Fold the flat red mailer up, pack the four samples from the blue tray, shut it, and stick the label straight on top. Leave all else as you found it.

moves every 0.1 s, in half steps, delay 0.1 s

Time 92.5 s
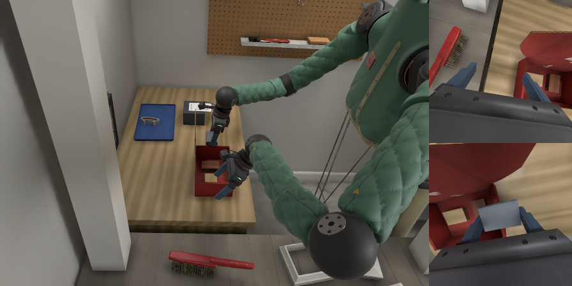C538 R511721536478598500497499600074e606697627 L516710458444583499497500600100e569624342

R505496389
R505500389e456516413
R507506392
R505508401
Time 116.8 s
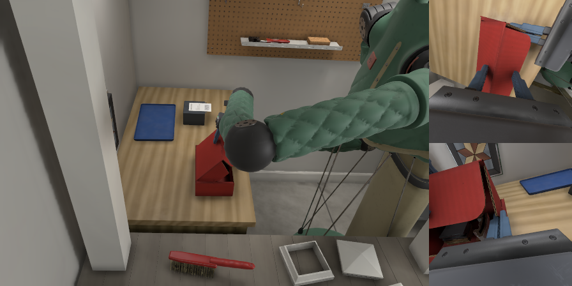C538 R516726537403522495495499600002e694725560 L521708515474597499596526505053e530614398

hold
hold
R504496501498500500514
hold
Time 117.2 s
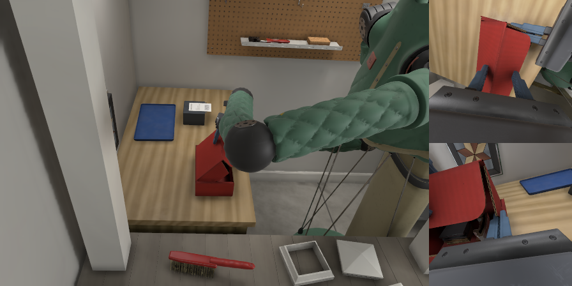C538 R516726537403522495495499600002e694725560 L521708515474597499596526505052e530614398

hold
hold
R502498500
hold
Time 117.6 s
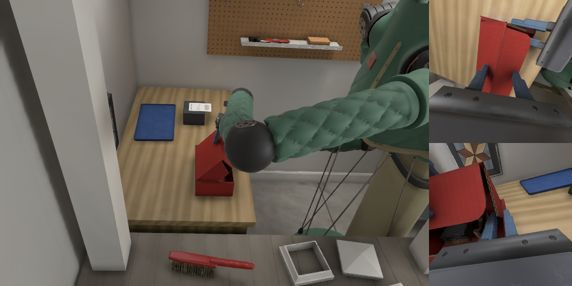C538 R517725537403522495495500600016e694725560 L521709515474597499596526505053e531614398

R510496502
R546488504
R574482509498498498500
R554484526488490488500e524488585
R517488542478480476500e472496639
